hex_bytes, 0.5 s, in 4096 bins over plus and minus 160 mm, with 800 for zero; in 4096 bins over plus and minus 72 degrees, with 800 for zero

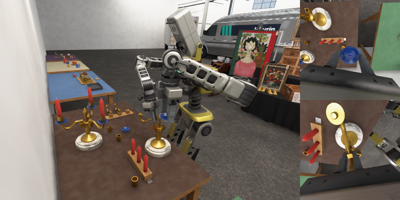R 44 466 820, 24 96 -13, 48 0 88, 17. L 74 284 535, 0 100 0, 29 0 -96, 55. Base. Camera 1418, 1 38 92, 100 -4 0

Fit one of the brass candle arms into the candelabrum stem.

8287FC899800800800FFF8008008008008008008D9800800800
